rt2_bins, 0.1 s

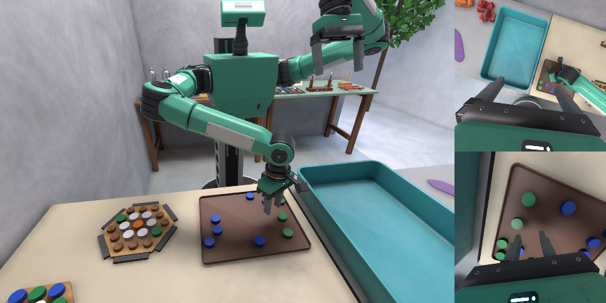R 665 -114 839, -1 0 -100, 36 -93 0, 38. L 620 60 1230, 39 1 -92, -4 -100 -3, 110. Base. Camera 1081 -391 1313, -83 26 -50, 30 95 -1

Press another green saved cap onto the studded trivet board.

0 130 135 125 128 128 127 166 128 128 128 128 128 128 0 128 128 128
